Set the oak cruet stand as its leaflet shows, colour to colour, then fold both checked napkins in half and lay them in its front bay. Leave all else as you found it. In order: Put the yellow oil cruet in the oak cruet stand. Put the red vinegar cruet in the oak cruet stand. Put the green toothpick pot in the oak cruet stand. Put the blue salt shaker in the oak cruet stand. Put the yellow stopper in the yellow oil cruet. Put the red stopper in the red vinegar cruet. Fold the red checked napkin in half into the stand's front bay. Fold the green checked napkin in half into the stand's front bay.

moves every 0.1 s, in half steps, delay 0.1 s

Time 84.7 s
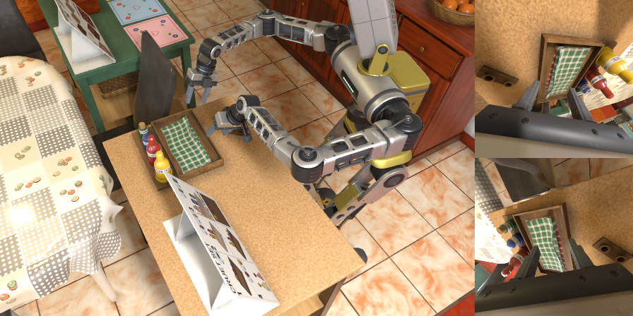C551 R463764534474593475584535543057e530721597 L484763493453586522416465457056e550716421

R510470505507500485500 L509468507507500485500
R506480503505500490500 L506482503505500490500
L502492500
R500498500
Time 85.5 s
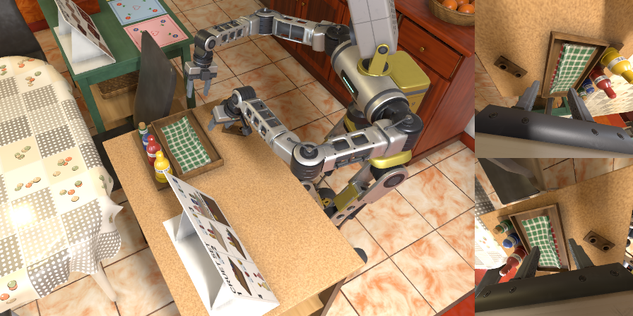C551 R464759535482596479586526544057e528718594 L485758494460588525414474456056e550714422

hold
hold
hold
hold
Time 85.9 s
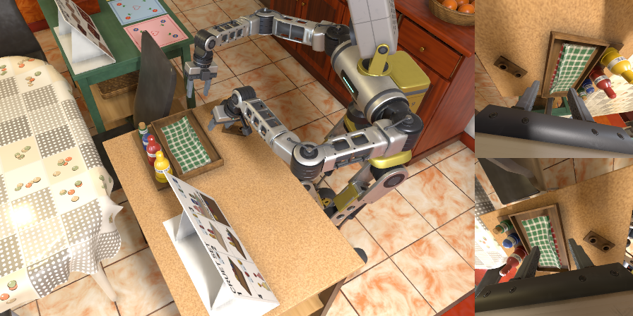C551 R464759535482596479586526544057e528718594 L485759494460588525414474456056e550714422

done
